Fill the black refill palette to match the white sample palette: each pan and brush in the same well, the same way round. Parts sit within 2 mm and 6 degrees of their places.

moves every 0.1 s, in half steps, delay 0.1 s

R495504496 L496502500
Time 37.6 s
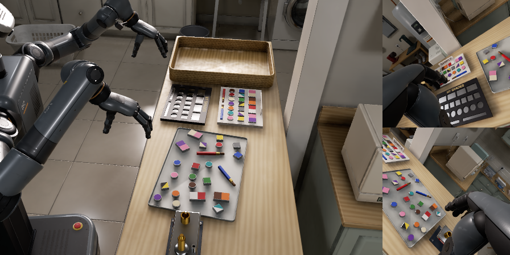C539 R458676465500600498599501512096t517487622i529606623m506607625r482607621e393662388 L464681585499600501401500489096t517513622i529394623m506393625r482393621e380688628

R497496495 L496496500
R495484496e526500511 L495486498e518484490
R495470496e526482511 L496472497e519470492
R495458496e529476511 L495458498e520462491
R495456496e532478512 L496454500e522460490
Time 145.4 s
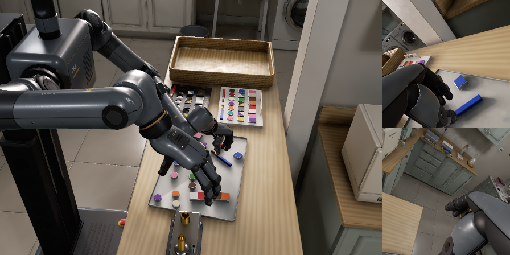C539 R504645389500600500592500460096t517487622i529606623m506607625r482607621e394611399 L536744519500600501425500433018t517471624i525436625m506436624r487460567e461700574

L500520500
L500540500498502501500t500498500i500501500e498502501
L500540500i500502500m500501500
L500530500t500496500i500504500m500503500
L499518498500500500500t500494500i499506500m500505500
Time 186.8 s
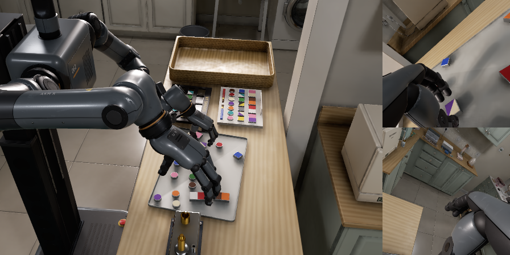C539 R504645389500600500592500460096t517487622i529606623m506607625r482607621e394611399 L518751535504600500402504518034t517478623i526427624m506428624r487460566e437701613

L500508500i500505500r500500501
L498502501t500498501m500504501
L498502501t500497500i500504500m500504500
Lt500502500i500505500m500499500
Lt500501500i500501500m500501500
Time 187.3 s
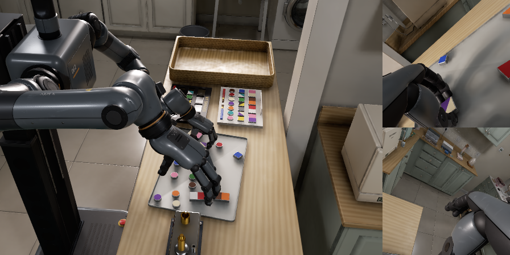C539 R504645389500600500592500460096t517487622i529606623m506607625r482607621e394611399 L518753535504600500402504518026t517474624i525431625m506432625r487460567e437701612

Lt500496499i500501499m500503499r500500499
Lt501492499i500502499m500505499r500500497
L498500501m500503499
L501488502t501494499r500500497
L501470502499504498500m500503499r500500497
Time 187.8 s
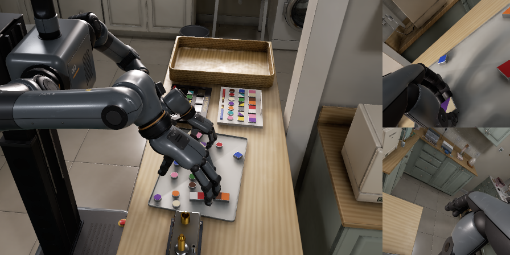C539 R504645389500600500592500460096t517487622i529606623m506607625r482607621e394611399 L518753535504600500402504518024t517474623i525432624m506433625r487459564e437701613

L499446507499512498500r500500497
L494434515500524500500r500500497
L491450525503542501500
L490472535503556501500r500499498
L490488540503562501500e502412563
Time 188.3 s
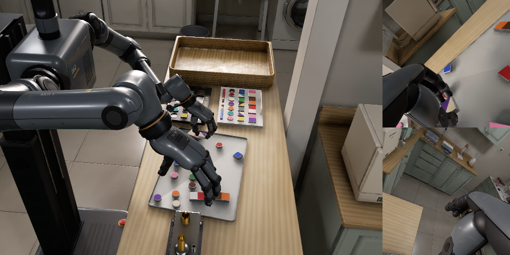C539 R504645389500600500592500460096t517487622i529606623m506607625r482607621e394611399 L517741539504600500407504536024t517474623i525432624m506433625r487459560e438693621

L487496539503564501500
L487500539504564503500
L489500538504564503500
L490498540503562501500
L488500541503562501500
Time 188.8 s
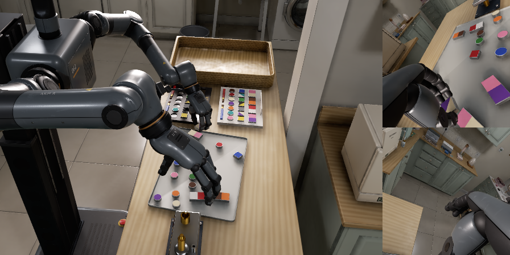C539 R504645389500600500592500460096t517487622i529606623m506607625r482607621e394611399 L514740550504600501443501582024t517474623i525432624m506433625r487458559e441670634

L488500541503562501500
L488500541502564504500
L489498538502564504500
L488498536502564504500
L489500538504564503500
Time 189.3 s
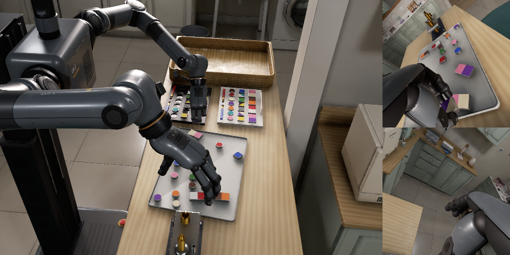C539 R504645389500600500592500460096t517487622i529606623m506607625r482607621e394611399 L510739561504600501498499600024t517474623i525432624m506433625r487458559e444660634

L488500541504564503500
L487500539504564503500
L487500539504562503500
L487502539504562503500
L488502541504564503500
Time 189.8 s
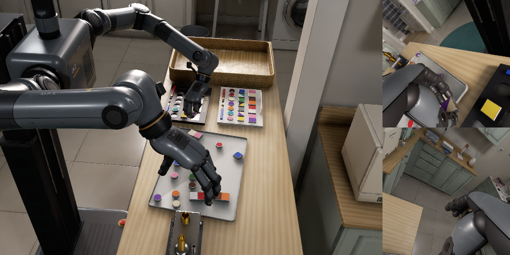C539 R504645389500600500592500460096t517487622i529606623m506607625r482607621e394611399 L507739571504600501555497584024t517474623i525432624m506433625r487458559e449663631

L487502539505564504500
L487500539505562502500
L487500539505562502500
L488502541505564502500t499494499r500499499e516492491
L490504540504564503500
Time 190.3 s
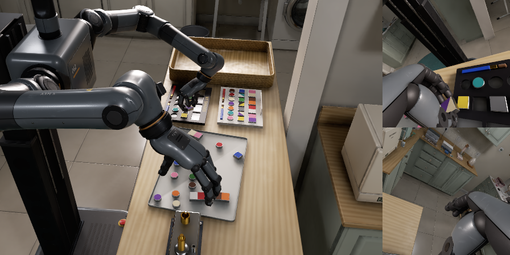C539 R504645389500600500592500460096t517487622i529606623m506607625r482607621e394611399 L503739582503600501592496539024t517474623i525432624m506433625r487458559e454664628

L489508538505560504500
L489524534504552503500
L491538525503540501500
L494540515503522501500
L498532505503508501500
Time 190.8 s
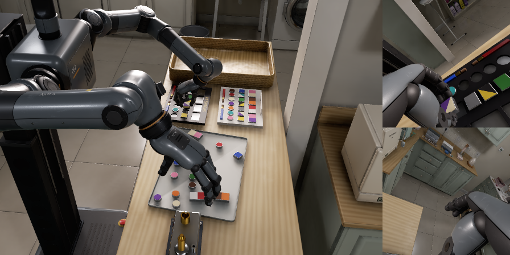C539 R504645389500600500592500460096t517487622i529606623m506607625r482607621e394611399 L501744591502600502599498488024t516474623i525433624m506433625r487457558e455664627

L500518500502502499500
hold
hold
hold
L500504500
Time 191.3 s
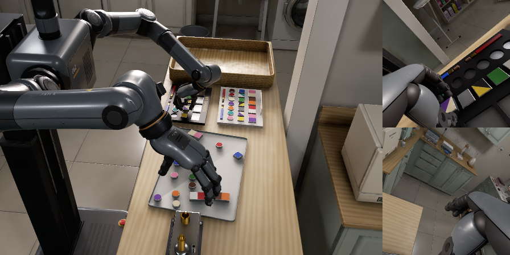C539 R504645389500600500592500460096t517487622i529606623m506607625r482607621e394611399 L501748592503600503599498484024t516474623i525433624m506433625r487457558e455666626

L499510498t501494499
L498510496499502498500
L497506499
L496504500500500500500
L495504498t501496499i500502500m500503499
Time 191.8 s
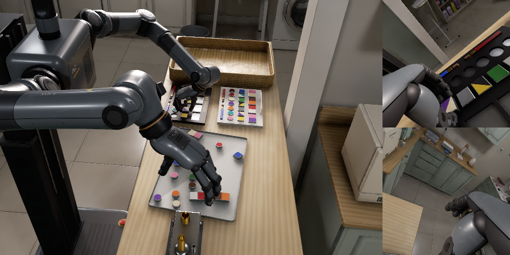C539 R504645389500600500592500460096t517487622i529606623m506607625r482607621e394611399 L500750592503600503599497484024t516474623i525433624m506433625r487457558e455667625

L497502499496500500500t500499500i500501500m500501500
L499502503492500502500t500501500i500499500m500499500
Lt500501500i500498500m500498500
Lt500501500i500497500m500497500
Lt500502500i500496500m500497500
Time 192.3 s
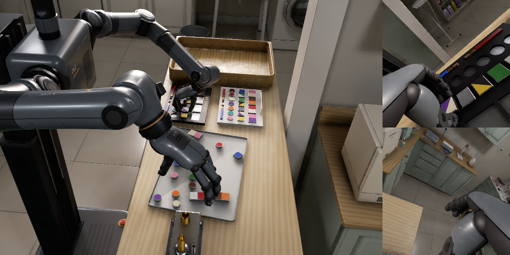C539 R504645389500600500592500460096t517487622i529606623m506607625r482607621e394611399 L500751592502600499599498484027t516476624i525432624m506432625r487457558e454667626

Lt500503500i500496500m500497500
Lt500502500i500496500
Li500497500m500498500
Li500497500
L500498500
L500488500
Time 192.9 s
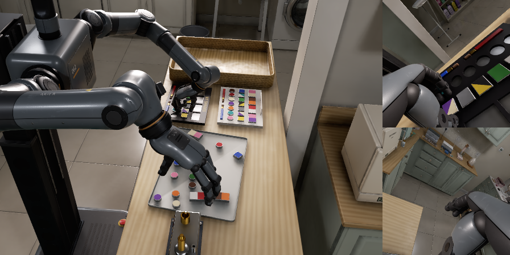C539 R504645389500600500592500460096t517487622i529606623m506607625r482607621e394611399 L500751592502600499599498484033t516478624i526428624m506429624r487457558e455667626

L500478500
L500484500i500502500r500501503
L500494500r500502506
Lr500502506
Lr500501505
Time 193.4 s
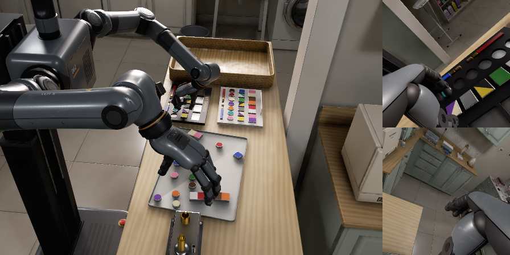C539 R504645389500600500592500460096t517487622i529606623m506607625r482607621e394611399 L499748592502600499599498484034t516478624i526428624m506428624r487459561e454666627

L500496500t500503500i500497500m500497500
L501478493500496500500t500504500i500496501m500496500r500500502
L503460476500490500500
L507460437498474501500i500498500
L510472398498460501500e529508473
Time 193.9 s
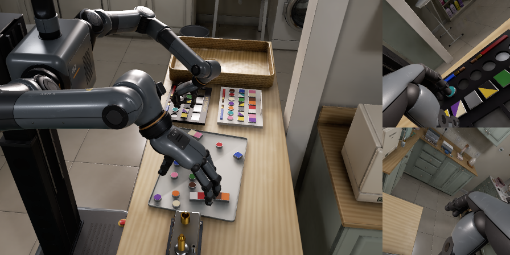C539 R504645390500600500592500460096t517487622i529606623m506607625r482607621e394611399 L500743589502600499599498488040t516481624i526425625m506425624r487460566e454664627

L513486379496452502500e534518463
L513498374496450502500e532524459
L513502374496448502500
L513500374496448502500
L514500376498448501500
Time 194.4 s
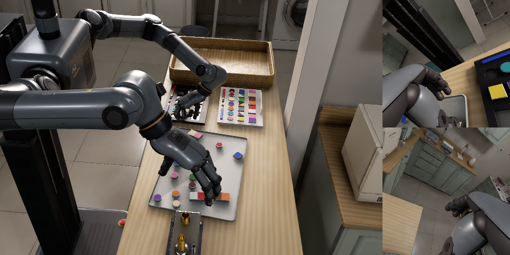C539 R504645389500600500592500460096t517487622i529606623m506607625r482607621e394611399 L503740558501600499595499531041t516482624i526424624m506424625r487460566e463669617

L513500374498448501500
L513500374496448500500e522520456
L514500376496450500500e521518454
L514500376498450501500e519520451
L513500374498448501500e517520447
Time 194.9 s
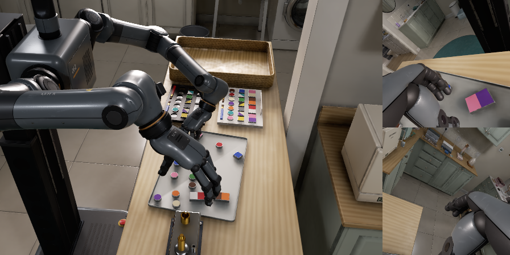C539 R504645389500600500592500460096t517487622i529606623m506607625r482607621e394611399 L507739524500600498570501571041t516482624i526424624m506424625r487460566e469676604

L513500374497448499500e516516446
L514500376497448499500
L514502376497448499500
L512504377496450500500
L511506391497456499500
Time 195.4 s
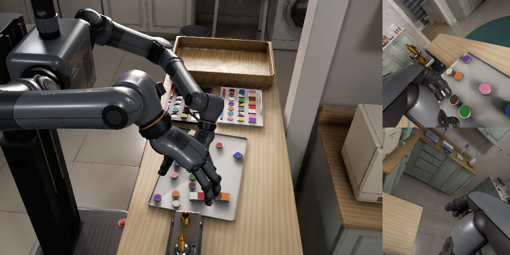C539 R504645389500600500592500460096t517487622i529606623m506607625r482607621e394611399 L510740489499600498528502596041t516482624i526424624m506424625r487460566e474680587

L509512413497464499500
L506518449497478499500
L503524480
L504518498
L501506502499498498500
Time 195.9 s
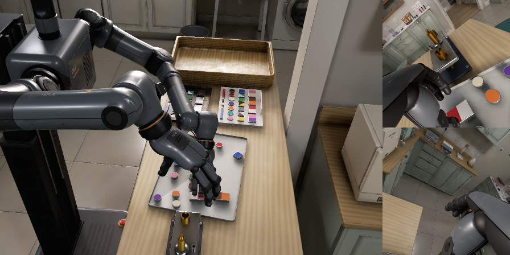C539 R504645389500600500592500460096t517487622i529606623m506607625r482607621e394611399 L512743470499600496502504600041t516482624i526424624m506424625r487460566e474683574

hold
hold
L498522501
L499542503501500497500t501499500i500502500m500502500
L499542503t501495500i500501500
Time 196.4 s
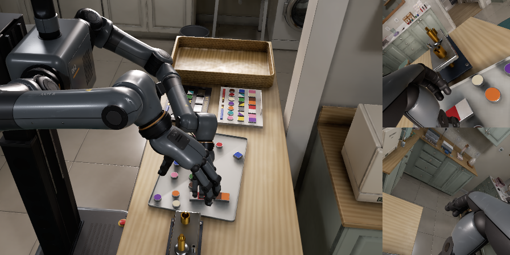C539 R504645389500600500592500460096t517487622i529606623m506607625r482607621e394611399 L512746470500600496501504600041t516482624i526424624m506424625r487460566e473684573

L500532500t500497500i500501500
L500520500t500495500i500504500m500505500
L500508500t500496500
L500502500t500496500i500504500m500505500
Lt500501500i500504500m500500499
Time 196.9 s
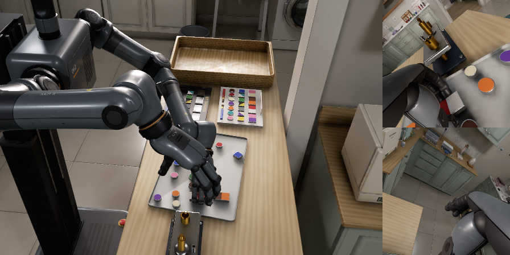C539 R504645389500600500592500460096t517487622i529606623m506607625r482607621e394611399 L512753470501600496501504600033t517478624i526428624m506429625r487460566e472687572

Li500504500m500499500
Lt500496499i500501500m500502499
Lt501491498i500501499m500504499r500500497
hold
L498500501r500500497
L500486500t500494499i500503500r500500497
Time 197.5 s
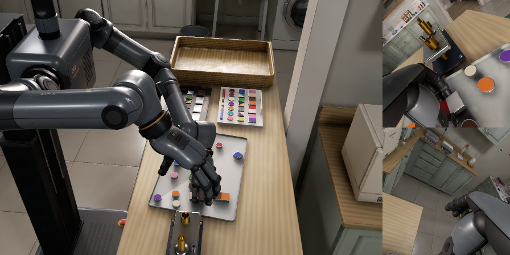C539 R504645389500600500592500460096t517487622i529606623m506607625r482607621e394611399 L512753470501600496501504600030t517476623i526429624m506430624r487460564e472687572

L500468504r500500497e510484515
L503448521500494500500r500500497
L503438546498486501500
L508452585499474503500r500499498
L509474616502464504500
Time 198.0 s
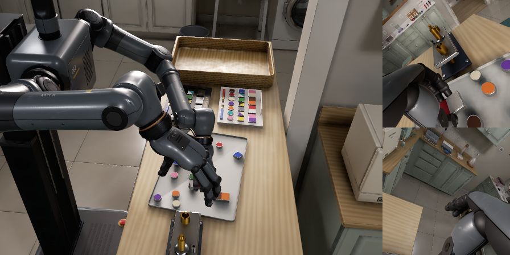C539 R504645389500600500592500460096t517487622i529606623m506607625r482607621e394611399 L513742477501600496494504600030t517476623i526429625m506430624r487460560e473684580

L508490630502458504500
L507496633499458503500
L507500633499458503500r500499499
L506502631502458504500
L504502632502458504500
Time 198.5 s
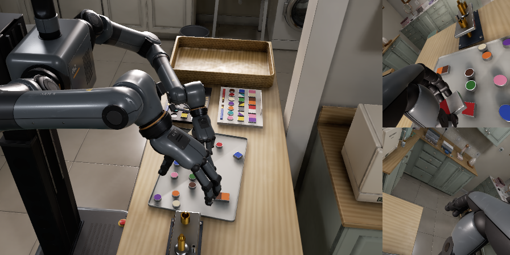C539 R504645389500600500592500460096t517487622i529606623m506607625r482607621e394611399 L515739513500600496456504590030t517476623i526429625m506430624r487458558e460684610

L501502632502458504500
L501502632502458504500e431466570
L501500632502460504500
L499500631502460504500
L497502632504458503500
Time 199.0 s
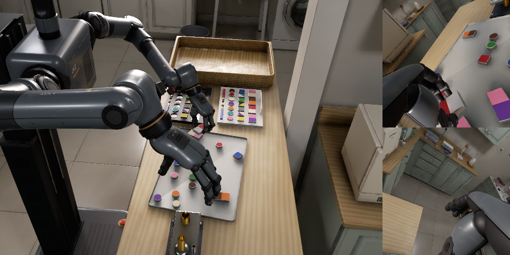C539 R504645389500600500592500460096t517487622i529606623m506607625r482607621e394611399 L515739549498600496425501566030t517476623i526429625m506430624r487458558e441676631

L497500632504458503500
L496500630502460504500
L496504630502460504500
L494508626504460503500
L495522603503466501500
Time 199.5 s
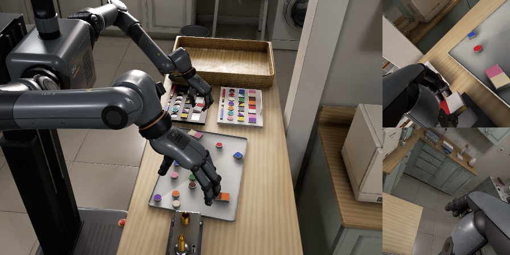C539 R504645389500600500592500460096t517487622i529606623m506607625r482607621e394611399 L514740585496600497405498531030t517476623i526429625m506430624r487458558e423663641

L495536578503474501500
L498540542
L501532513500496500500
L501518502
hold
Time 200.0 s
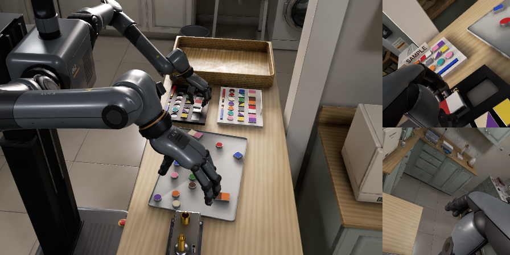C539 R504645390500600500592500460096t517487622i529606623m506607625r482607621e394611399 L513748599496600497401497516030t517476623i526429625m506430624r487458558e418663642

hold
hold
hold
L497504499
L496508497
L499510498
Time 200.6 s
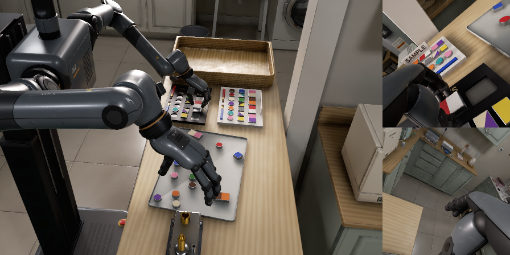C539 R504645389500600500592500460096t517487622i529606623m506607625r482607621e394611399 L513749599496600497401497516030t517476623i526429625m506430624r487458558e417664642

L501508502
L504504503
L505502502t501495500i500502500
L503502501504500500500t500498500i500501500m500501500
L502502499506500499500t500501500i500499500m500499500
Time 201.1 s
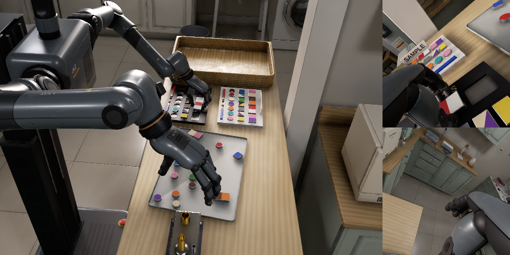C539 R504645389500600500592500460096t517487622i529606623m506607625r482607621e394611399 L514751599496600498401497516031t517477624i526430625m506430624r487458558e418666642

L499502498504500500500i500498500m500498500
L500502500t500501500i500497500m500498500
Lt500502500i500496500m500497500
Lm500498500
Li500496501
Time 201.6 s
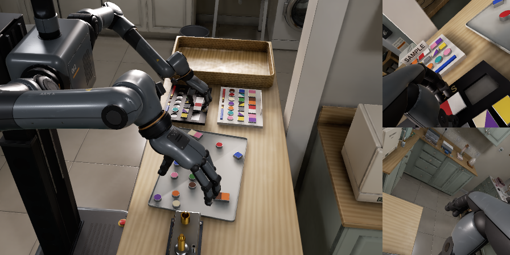C539 R504645389500600500592500460096t517487622i529606623m506607625r482607621e394611399 L514751599497600500401497516035t517479624i526428624m506427624r487458558e418667641

Li500496501
hold
L500500500i500496500
L500490500e504486503
L500480500e503476505
L499482498t500501500i500501500r500501503
Li500502500r500501505
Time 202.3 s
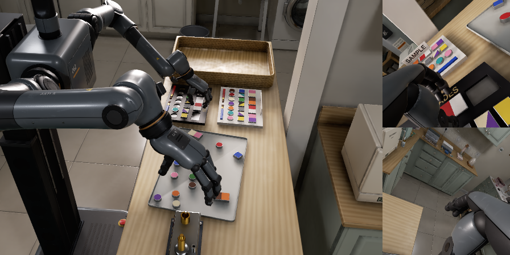C539 R504645389500600500592500460096t517487622i529606623m506607625r482607621e394611399 L514749599497600501401497516039t516480624i526423625m506426624r487458558e418664642

Lm500499500r500502506
Lr500501505
L502496499t500499500i500502500m500501500r500501504
L504478491t501496500m500502500r500500502
L504458475t500499500r500500501
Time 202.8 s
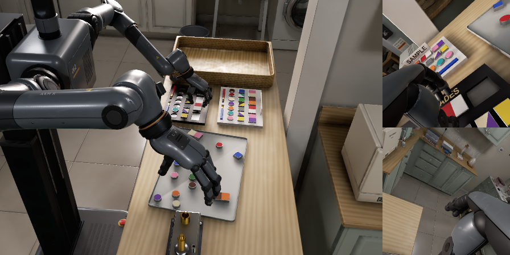C539 R504645389500600500592500460096t517487622i529606623m506607625r482607621e394611399 L514748599496600500401496516039t516481624i526425625m506425624r487460565e418663642

L510460435501498497500
L516474396t500501500
L514488376501498497500
L509496372501496497500
L501500369e552580449
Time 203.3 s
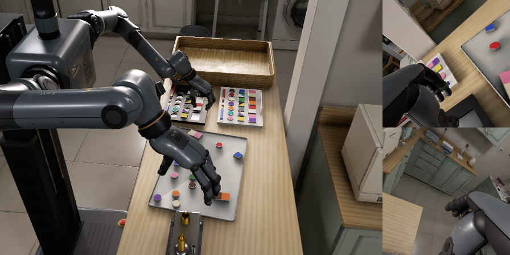C539 R504645389500600500592500460096t517487622i529606623m506607625r482607621e394611399 L517740578498600501401498515036t517479624i526427625m506427624r487460566e425673638

L493500371498498496500e551572440
L485500373498498496500e547568436
L478500373499498498500e545564428
L470500375501496497500e542558422
L462500377500496496500e535552419
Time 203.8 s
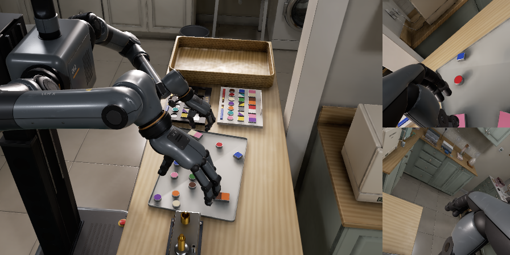C539 R504645389500600500592500460096t517487622i529606623m506607625r482607621e394611399 L514740543500600501401500512036t517479624i526427625m506427624r487460566e438693621

L455502381e529548416
L449502382499498498500e525542413
L442502386499498498500e519536410
L439502390499498498500e511532412
L442506406499498498500e505526422
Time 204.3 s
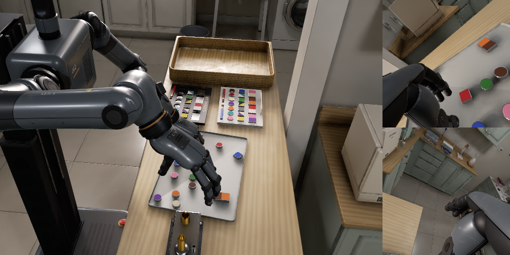C539 R504645389500600500592500460096t517487622i529606623m506607625r482607621e394611399 L502740510503600501400503509036t517479624i526427625m506427624r487460566e446705598

L451510427499498498500e499518436
L470518457e494512464
L487522484e494506489
L496516497
hold
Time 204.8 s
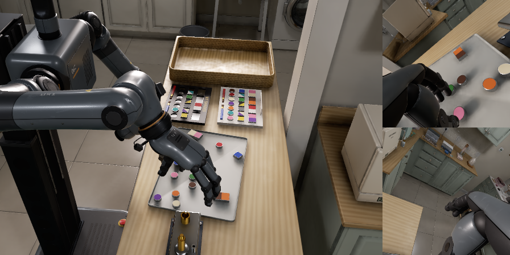C539 R504645389500600500592500460096t517487622i529606623m506607625r482607621e394611399 L491743493505600500400505508036t517479624i526427625m506427624r487460566e446710584

L501502502
hold
L498504501
L498518501
L499536503499500498500t500498500i500502500m500502500
